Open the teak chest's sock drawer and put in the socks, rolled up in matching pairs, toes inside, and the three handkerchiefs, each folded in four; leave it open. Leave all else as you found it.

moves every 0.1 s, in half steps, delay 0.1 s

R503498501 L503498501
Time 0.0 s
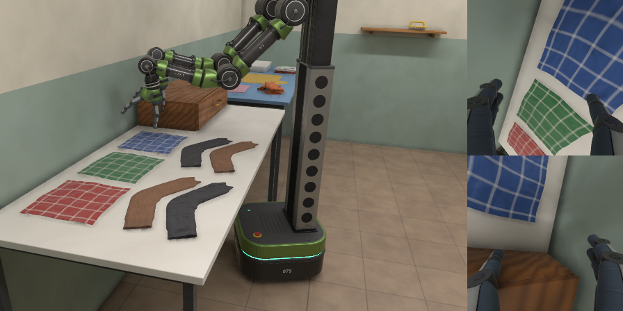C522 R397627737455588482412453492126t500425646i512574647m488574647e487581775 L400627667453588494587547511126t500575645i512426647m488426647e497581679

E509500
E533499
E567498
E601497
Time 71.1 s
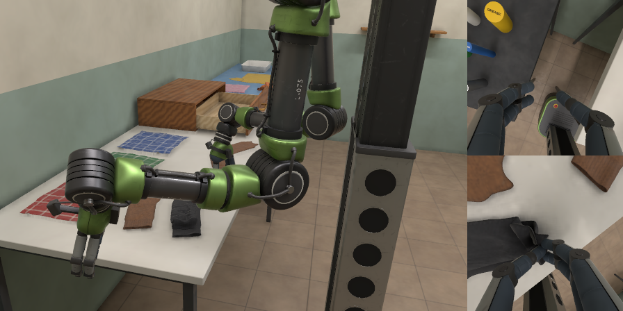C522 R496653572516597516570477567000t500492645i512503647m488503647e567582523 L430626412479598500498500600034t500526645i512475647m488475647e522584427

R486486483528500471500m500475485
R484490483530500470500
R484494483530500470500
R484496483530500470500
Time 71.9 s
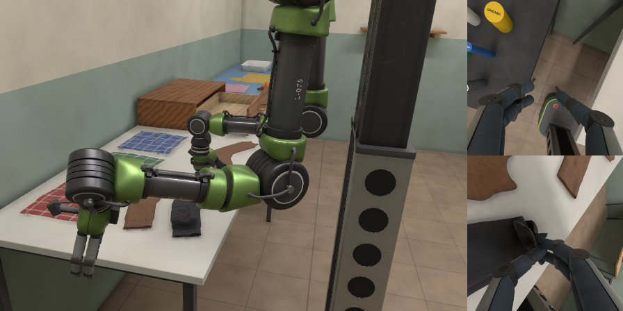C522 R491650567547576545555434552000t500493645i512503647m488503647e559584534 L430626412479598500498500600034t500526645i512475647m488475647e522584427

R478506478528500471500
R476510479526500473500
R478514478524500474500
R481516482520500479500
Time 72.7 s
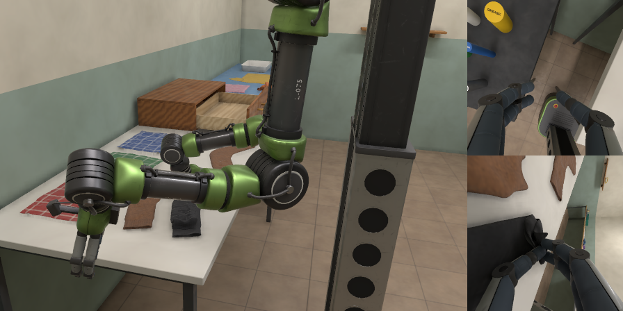C522 R485653561564547561534412533000t500493645i512503647m488503647e537583535 L430626412479598500498500600034t500526645i512475647m488475647e522584427

hold
R500498500t500530480i500474484
R500496498t500524486i500481489m500482490
R498494499t500506496i500499496m500499497
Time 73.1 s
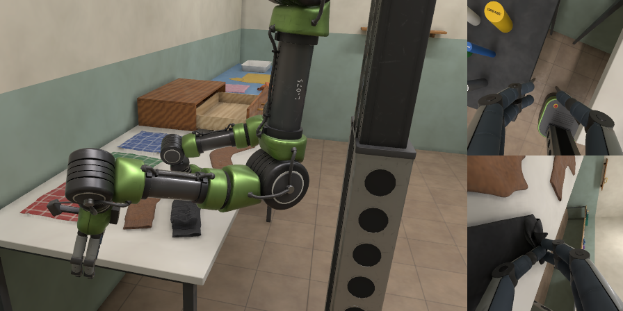C522 R485653561564547561534412533000t500493645i512503647m488503647e537583535 L431626412479598500498500600034t500526645i512475647m488475647e522584427

R500494498t500499500i500505499m500505500
R500494498499500502500t500490501i500513500m500512500
R499492496t500488501i500513500m500513500
R497494495497500503500m500510500
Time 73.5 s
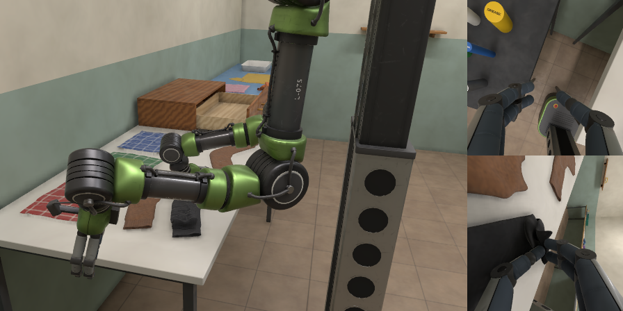C522 R484652561563548561535412533004t500489645i512510646m488510646e537583535 L430626412479598500498500600034t500526645i512475647m488475647e522584427

R492494492495500505500t500497500i500504500m500504500
R487494487492500508500t500501500i500500501m500500501
R484492483487500513500t500501500i500500501m500499500
R481488482482500519500t500506498i500496499m500496499
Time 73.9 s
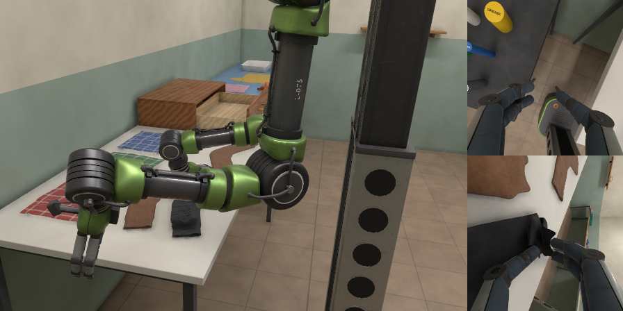C522 R482651559562552559538415536016t500483645i512517647m488516647e537583535 L430626412479598500498500600034t500526645i512475647m488475647e522584427

R483486481479500524500t500497500i500502500m500502500
R487480487476500526500
R494474491472500529500t500493501i500505500m500505500
R500466500469500532500t500495500i500505500m500505500
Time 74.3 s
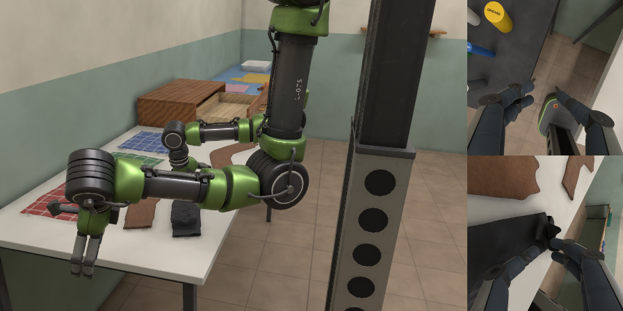C522 R479649556554567552548425546018t500482645i512517647m488517646e542583536 L430626412479598500498500600034t500526645i512475647m488475647e522584427

R510464508469502532500t500496500i500504500m500504500
R520466516467500533500t500495500i500505500m500506500
R526470523467500535500i500504500
R531476527467500535500t500494500i500506500m500506500
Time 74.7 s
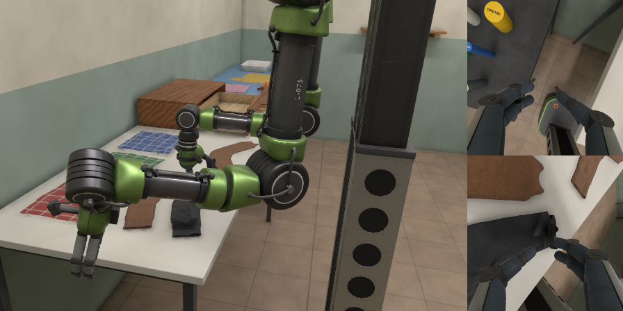C522 R480644557539584537561446558029t500476645i512522647m488522646e553584536 L430626412479598500498500600034t500526645i512475647m488475647e522584427

R534482531467500535500
R532490531469500534500t500494500i500506500m500506500
R531496527469500534500
R526502524469500534500t500495500i500506500m500506500
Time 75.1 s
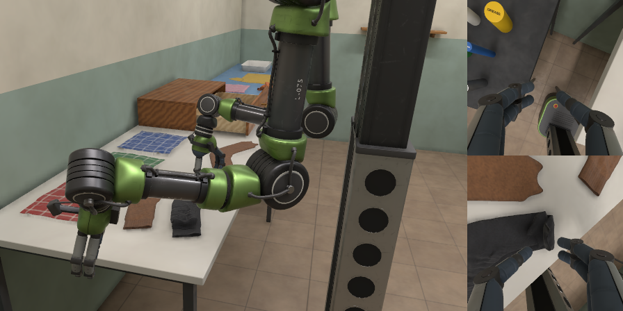C522 R485642561521596520569471566041t500470645i512528647m488528646e564583531 L431626412479598500498500600034t500526645i512475647m488475647e522584427

R524506521469500534500
R519506518471500532500
R513506513476500526500
hold
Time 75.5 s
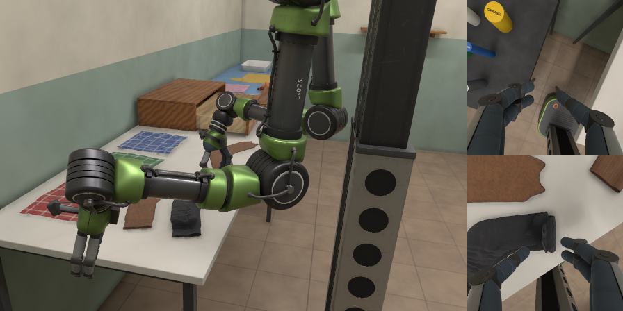C522 R488643564502600502572497569049t500467645i512533647m488533646e568582524 L430626412479598500498500600034t500526645i512475647m488475647e522584427

R505502503494500508500
hold
hold
hold
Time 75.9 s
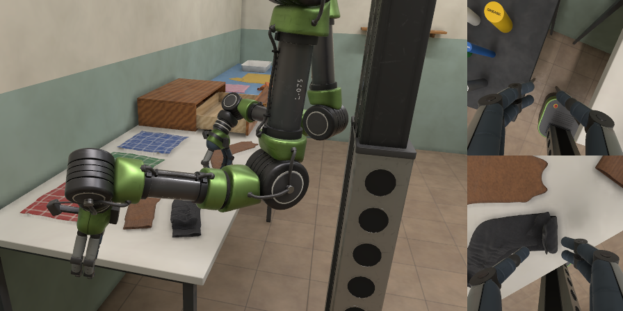C522 R488643565497600497572504569049t500467645i512533647m488533646e567582521 L430626412479598500498500600034t500526645i512475647m488475647e522584427

hold
R508506506497500503500
R513512513492500508500t500506499i500495499m500496499
R517518519488500511500t500503500i500497500m500497500
R517520519487500513500t500506499i500495499m500495499
R517520519487500513500t500515496i500488498m500488498
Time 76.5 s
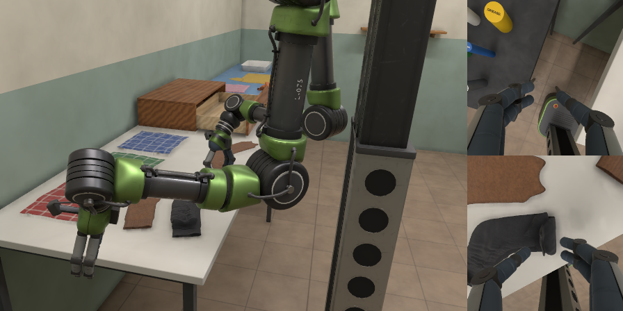C522 R490645566494600494572509569044t500470645i512530646m488531646e566582521 L430626412479598500498500600034t500526645i512475647m488475647e522584427

R517520519489500513500t500504501i500496501m500496501
R517520521489500513500i500497501m500497501
R517522519489500513500t500502501i500497500m500498500
R512524514490500511500t500498501i500499500m500499500
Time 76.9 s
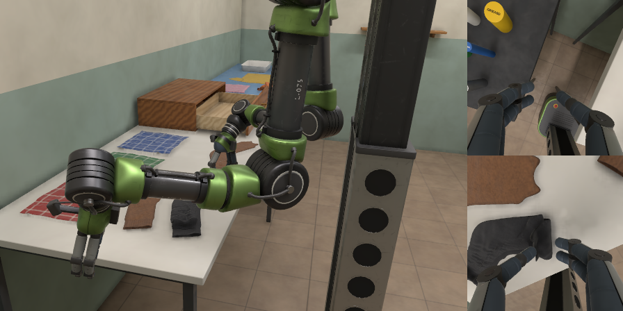C522 R492648569486598487571519568031t500476645i512524646m488525646e562582520 L430626412479598500498500600034t500526645i512475647m488475647e522584427

R506526507492500508500i500501500
R502528500493500506500i500502501m500501501
R500528498495500505500t500499500i500501500
R494524493500500502500
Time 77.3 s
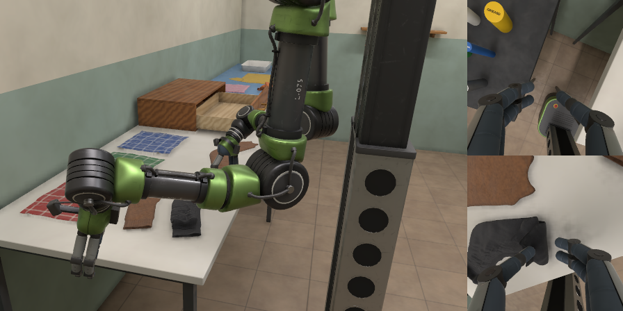C522 R493653571481596481570527567032t500475646i512524646m488524646e560583522 L430626412479598500498500600034t500526645i512475647m488475647e522584427

R491520490504500499500
R488516486507500494500
R488514486507500494500
R491510490505500495500
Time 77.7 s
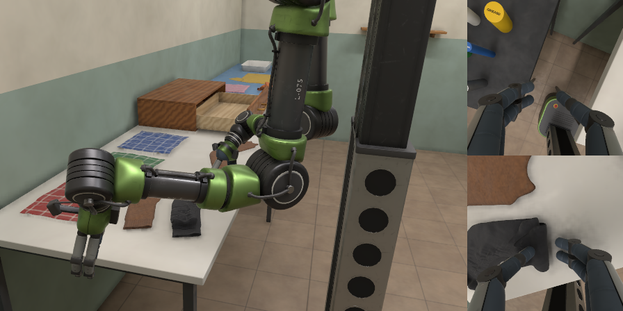C522 R491657569481597482570526567032t500475645i512524646m488524647e560583522 L430626412479598500498500600034t500526645i512475647m488475647e522584427

hold
hold
hold
R500500498499500502500t500502500i500498500m500498500
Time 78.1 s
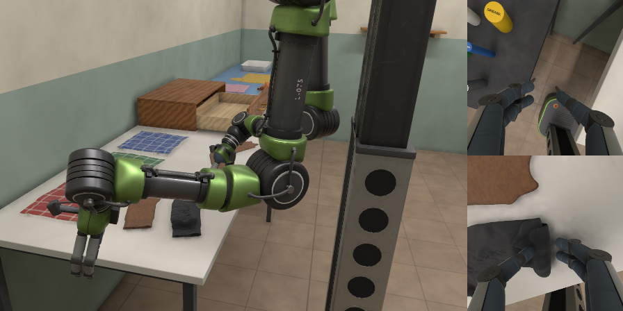C522 R490658568483597484570523567032t500475645i512524646m488524647e561583523 L430626412479598500498500600034t500526645i512475647m488475647e522584427

R499500496497500503500t500505498i500496499m500496499
R499500496495500505500t500515495i500489497m500488497
R497500497495500505500t500518493i500486496m500485495
R497500497495500505500t500523490i500482494m500481493
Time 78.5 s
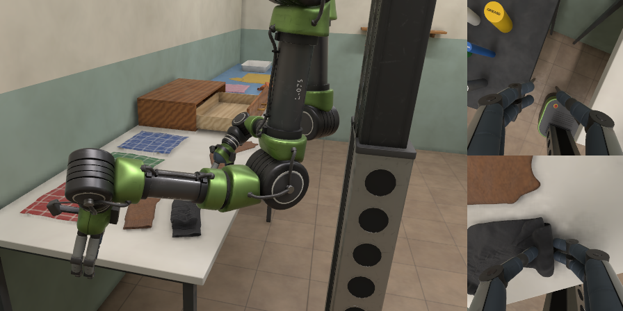C522 R490658568482597482570525567017t500484643i512518645m488518645e561583523 L430626412479598500498500600034t500526645i512475647m488475647e522584427

R497500497495500505500t500522488i500481492m500481492
R497500497495500505500t500517492i500484494m500485494
R497498497495500505500
R497498497t500517492i500485494m500484494
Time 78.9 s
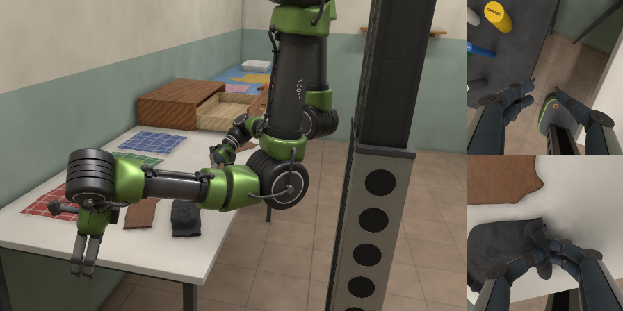C522 R489658567479596480569529566000t500493640i512510643m488510643e560583523 L430626412479598500498500600034t500526645i512475647m488475647e522584427

R499498496t500518490i500484493m500483493
R499498496500500500500t500519490i500483493m500482493
R499498494503500497500i500483492m500482492
R496496493512500489500t500520489
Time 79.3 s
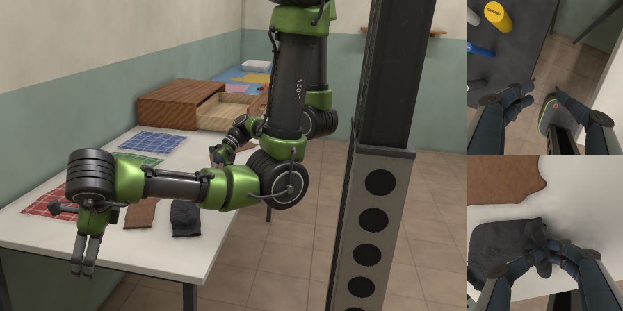C522 R488658567478595479569530566000t500493641i512509644m488510644e560583523 L430626412479598500498500600034t500526645i512475647m488475647e522584427

R496494493520500479500i500482491m500482491
R494492493526500473500
R494492493528500471500
R494494493530500470500m500481491
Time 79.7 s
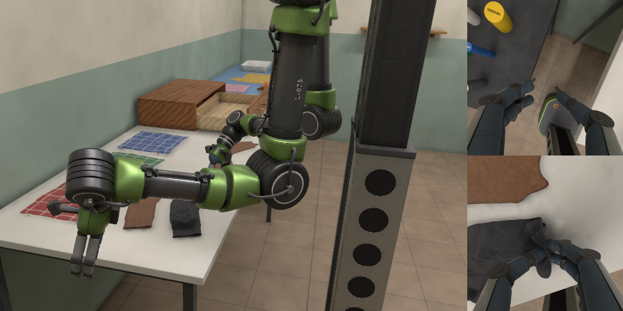C522 R488657566490599490571515568000t500493641i512509644m488510644e563582523 L430626412479598500498500600034t500526645i512475647m488475647e522584427

R494494493530500470500
R494494493530500470500
R494494493528500471500
R494494493528500471500
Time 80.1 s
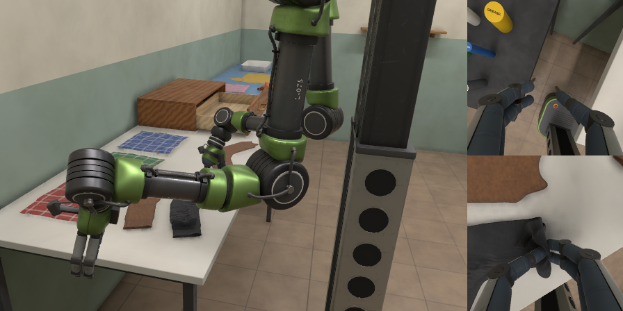C522 R487656565508599507572490569000t500493641i512510644m488510644e565582525 L430626412479598500498500600034t500526645i512475647m488475647e522584427

R497494495526500473500
R497496497520500481500
Rt500520488
hold
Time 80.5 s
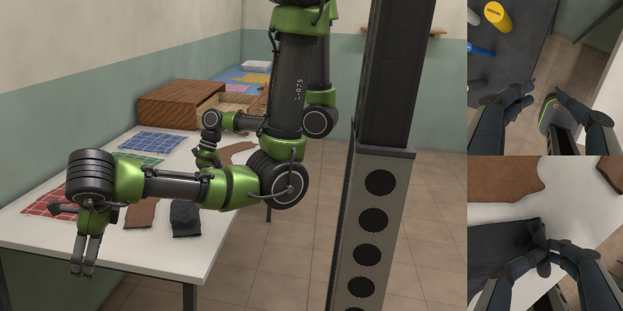C522 R486656564522595521569470566000t500494641i512510644m488510644e564583530 L430626412479598500498500600034t500526645i512475647m488475647e522584427

hold
hold
R499496496508500492500
R494494493518500481500
R491492490524500474500
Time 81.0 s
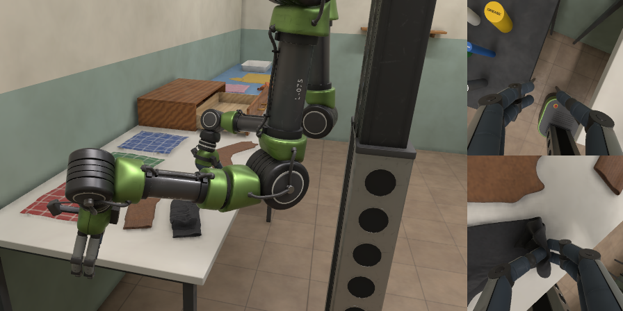C522 R486655564523595522568468566000t500494640i512510644m488510644e564583530 L431626412479598500498500600034t500526645i512475647m488475647e522584427

R489492490526500473500i500481491
R491492490526500471500t500520489
R491490490528500473500
R491490490526502473500
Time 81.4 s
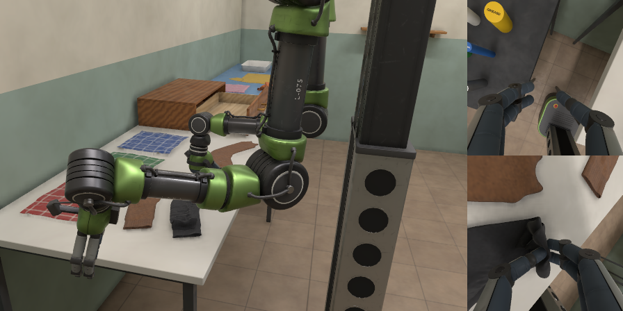C522 R485654563537586535562449560000t500494640i512510645m488510645e558584534 L430626412479598500498500600034t500526645i512475647m488475647e522584427

R491494488525500475500m500480490
R489494488523500476500i500480490
R489496488521500476500t500520488
R489496488522500478500
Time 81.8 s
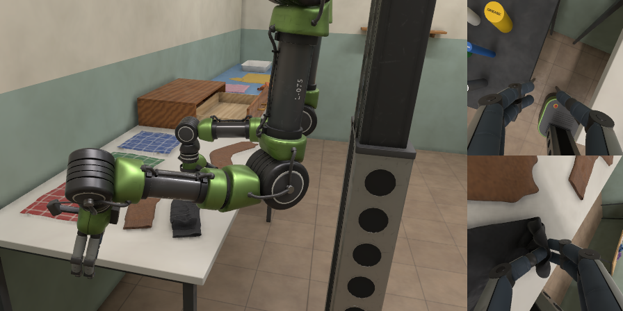C522 R483653562549573547553432550000t500495641i512510645m488510645e550584536 L430626412479598500498500600034t500526645i512475647m488475647e522584427

R489498488522500478500
R484504483524500474500
R481506480526500471500
R484506483522500478500
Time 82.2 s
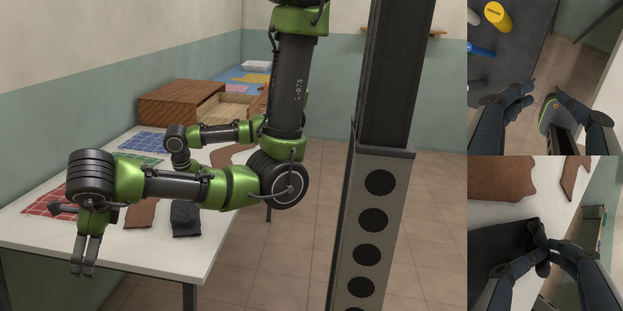C522 R481652560558559556543419541000t500495640i512510645m488510645e540583536 L430626412479598500498500600034t500526645i512475647m488475647e522584427

R491502490
hold
hold
hold
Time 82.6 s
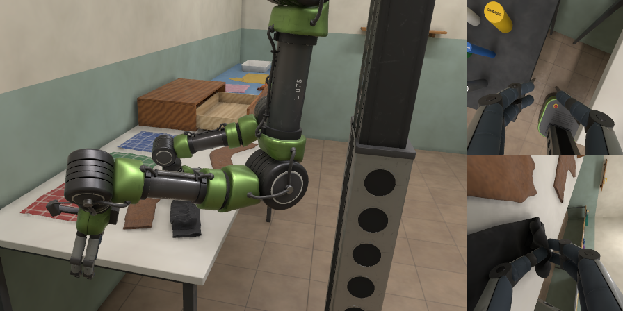C522 R479653558564547561534412532000t500495640i512510645m488510645e531582534 L430626412479598500498500600034t500526645i512475647m488475647e522584427

hold
hold
hold
hold
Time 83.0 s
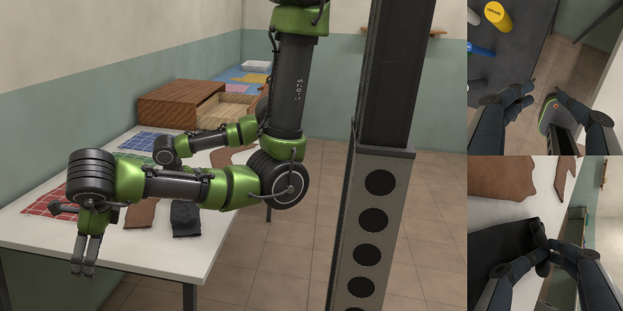C522 R479653558563547561534412532000t500495640i512510645m488510645e531582534 L431626412479598500498500600034t500526645i512475647m488475647e522584427

R500498498t500517490i500482491m500482491
R499496496t500505498i500492497m500492497
R497494497t500492504i500503501m500503501
R497494497t500486505i500508502m500508502
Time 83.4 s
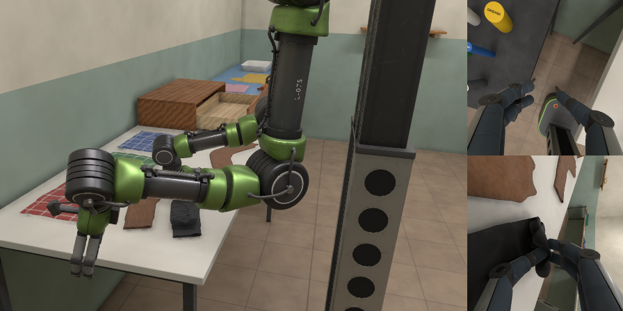C522 R479653557563547561535412533000t500495640i512510645m488510645e531582534 L430626412479598500498500600034t500526645i512475647m488475647e522584427

R495492495t500482505i500511502m500511502
R494494493i500509501
R491494490497500503500t500495501i500504500m500505500
R486494485492500508500i500501500
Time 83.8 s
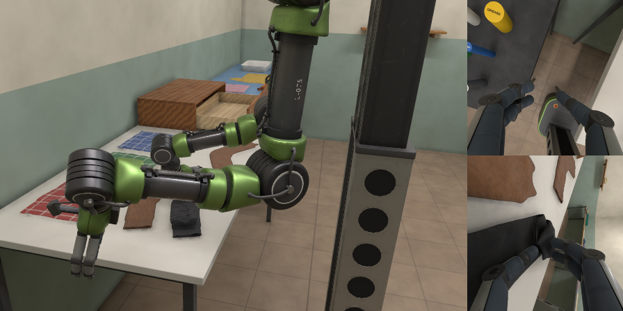C522 R478652556563547561535412533023t500479646i512519647m488519647e530582534 L430626412479598500498500600034t500526645i512475647m488475647e522584427

R484492483489500513500
R486492485485500514500i500501500
R488492486485500514500
R489490488485500516500t500499499i500502499m500502500
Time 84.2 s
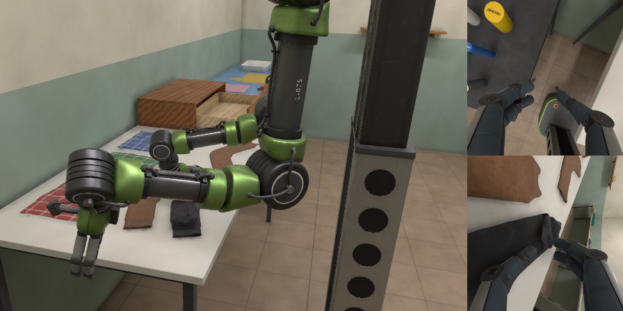C522 R475651554561554558539416537025t500478646i512520647m488521646e531582534 L430626412479598500498500600034t500526645i512475647m488475647e522584427

R489484490482500519500
R494478493479500524500t500497500i500503500m500503500
R497474497477500524500
R500472500476500526500t500497500i500503500m500502500
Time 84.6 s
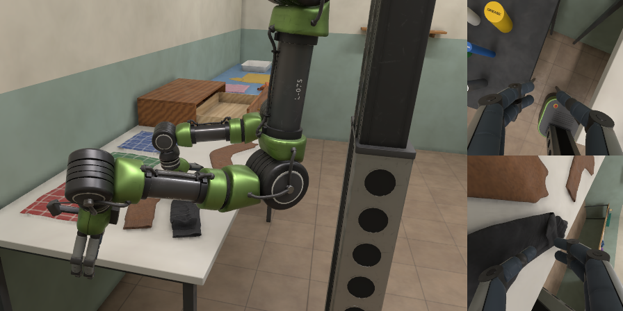C522 R473649552554566552548425546028t500477645i512522646m488522646e536583535 L430626412479598500498500600034t500526645i512475647m488475647e522584427

R505474505472500529500i500502500m500502500
R513478511471500532500t500497500i500502500m500503500
R518480514469502532500t500498500m500502500
R521480518467500533500i500502500m500502500
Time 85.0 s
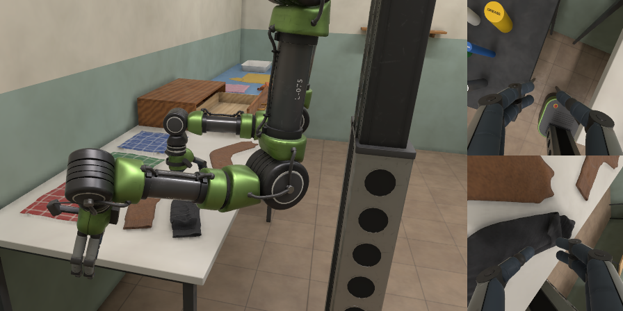C522 R473645552542581541559442556034t500474645i512525646m488525646e546584536 L430626412479598500498500600034t500526645i512475647m488475647e522584427

R524484521467500533500
R526492524469500532500t500499500
R529496526471500532500
R529498526471500532500t500499500i500501500m500501500
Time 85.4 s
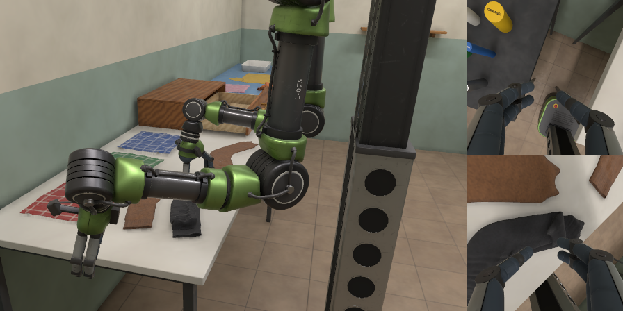C522 R476643555525594523568465565037t500473645i512526646m488526647e558584534 L431626412479598500498500600034t500526645i512475647m488475647e522584427

R531498525471500532500
R531500525471500532500t500499500i500501500m500501500
R531500527471500532500i500501500m500501500
R527498526473502531500
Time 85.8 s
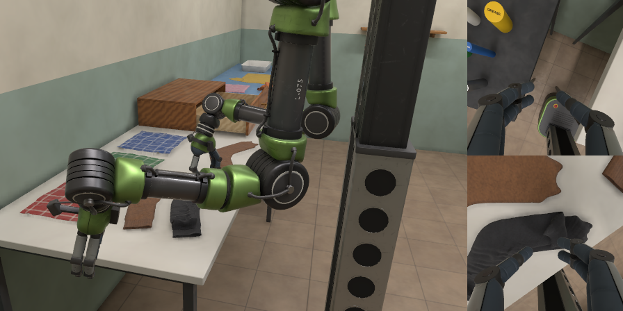C522 R480643559508600506572490569038t500472646i512527646m488527647e566583528 L430626412479598500498500600034t500526645i512475647m488475647e522584427

R519498518480502521500
hold
R505500503
hold
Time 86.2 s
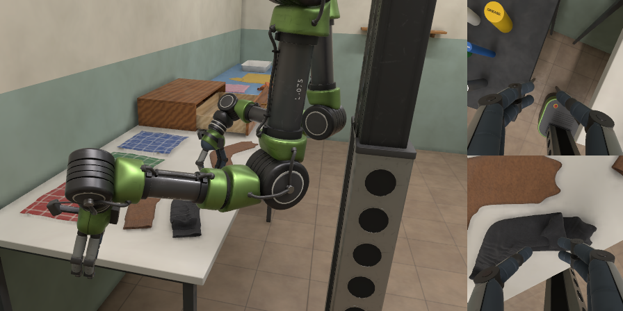C522 R483643562494600494572509568039t500471646i512528646m488528647e566582523 L430626412479598500498500600034t500526645i512475647m488475647e522584427

hold
hold
R514502509500500502500i500499500m500499500
R526506521t500501500
R536508528t500505499i500497499m500496499
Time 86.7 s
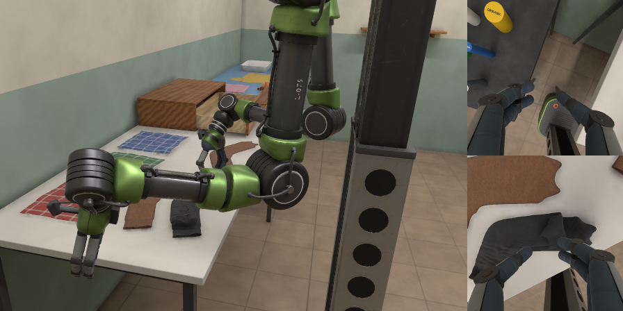C522 R484643562494600494572509568039t500471646i512528646m488528647e566582523 L430626412479598500498500600034t500526645i512475647m488475647e522584427

R539508532t500502500i500498500m500498500
R540508531t500506498i500495499m500495499
R540510531t500500501i500499500m500499500
R539510532500500500500t500505499i500497499m500497499
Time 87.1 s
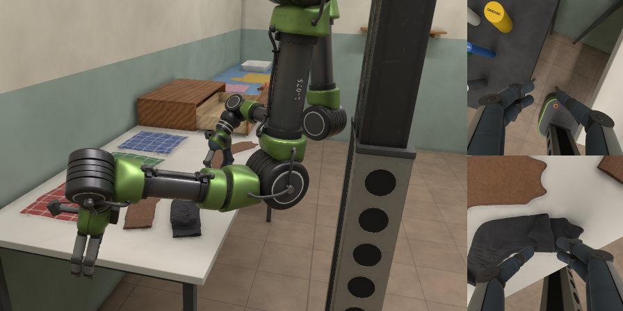C522 R489644567493600493572510568034t500474645i512525646m488525646e565582521 L430626412479598500498500600034t500526645i512475647m488475647e522584427

R539512532t500498501i500501501m500501501
R537522532t500499501i500500501m500500501
R534534529t500499501i500502501m500502501
R531546527501500498500i500499500m500499500
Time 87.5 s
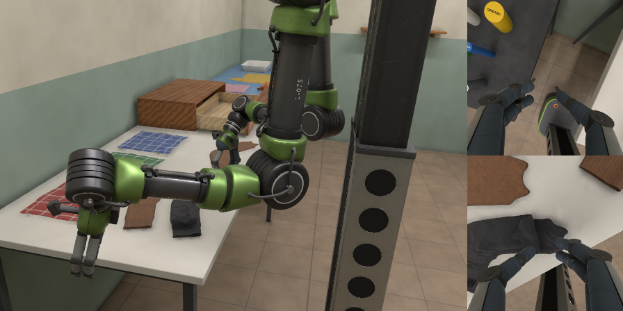C522 R496647572492599493572510568032t500476645i512524646m488524646e563582519 L430626412479598500498500600034t500526645i512475647m488475647e522584427

R529548526
R521550520503500495500
R513548511505500495500
R507534504
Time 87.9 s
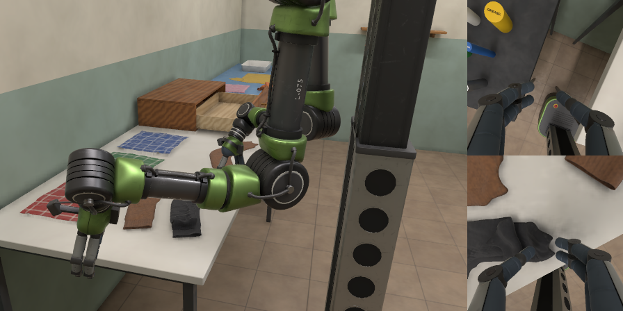C522 R500655577494600494572509568031t500476646i512524646m488524647e560582520 L430626412479598500498500600034t500526645i512475647m488475647e522584427

hold
hold
hold
R500502498t500502499i500498500m500498500
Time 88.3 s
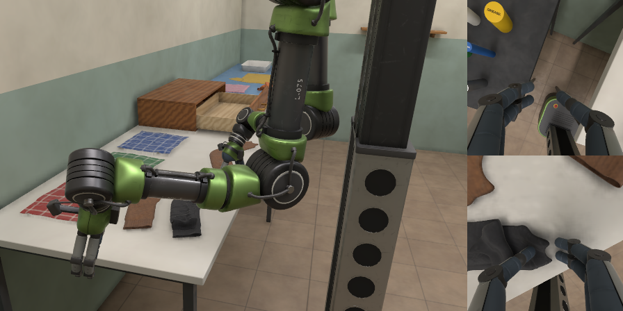C522 R501659577496600496573506569030t500476646i512523646m488523646e560582521 L430626412479598500498500600034t500526645i512475647m488475647e522584427

R499502496t500506498i500496499m500496499
R497502495t500516494i500489497m500489497
R497502495499500502500t500519493i500487496m500486496
R497500495t500523489i500482493m500481493
